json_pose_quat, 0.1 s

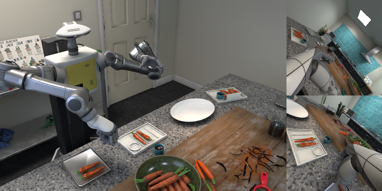R 717 -269 87, -3 6 -100, 89 45 0, 11, tips 15 31 134, 16 70 135, 7 46 79, -11 44 71. L 520 214 236, 63 -77 -8, -77 -64 5, 104, tips 9 10 133, 25 -112 135, 6 -113 135, -11 -113 131. Base. Camera 1386 -763 777, -60 63 -49, 72 69 1
{"right": {"position": [0.717, -0.269, 0.087], "rotation": [0.029, -0.522, -0.852, -0.017], "gripper": 0.011, "thumb": [0.015, 0.031, 0.134], "index": [0.016, 0.070, 0.135], "middle": [0.007, 0.046, 0.079], "ring": [-0.011, 0.044, 0.071]}, "left": {"position": [0.520, 0.214, 0.236], "rotation": [0.306, 0.671, -0.297, 0.607], "gripper": 0.104, "thumb": [0.009, 0.010, 0.133], "index": [0.025, -0.112, 0.135], "middle": [0.006, -0.113, 0.135], "ring": [-0.011, -0.113, 0.131]}, "base": [0.000, 0.000, 0.000]}

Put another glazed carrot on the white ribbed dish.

{"right": {"position": [0.712, -0.319, 0.084], "rotation": [0.050, -0.631, -0.773, -0.044], "middle": [0.007, 0.047, 0.081]}, "left": {"rotation": [0.305, 0.672, -0.297, 0.606]}}
